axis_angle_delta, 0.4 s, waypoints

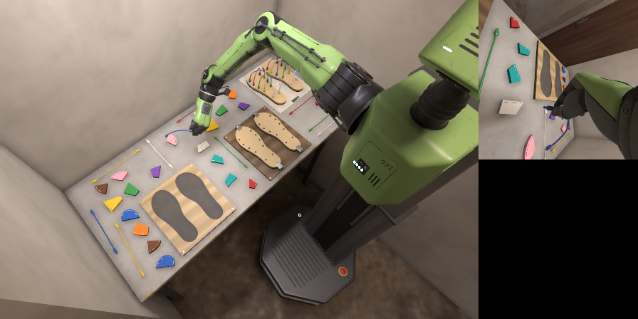R 313 -562 137, 51 -21 -83, 44 90 4, 0, tips 15 41 125, 16 56 126, 7 44 66, -10 42 59. Base. Camera 537 95 1105, -27 -41 -87, -84 54 1

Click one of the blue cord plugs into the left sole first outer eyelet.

position: -0.2 -0.2 -0.3; rotation: -0.69 -0.29 0.66 15.2; thumb: 0.1 0.9 -0.3; index: 0.1 -1.0 -0.3; middle: 0.0 0.0 -0.1; ring: 0.0 0.0 0.0
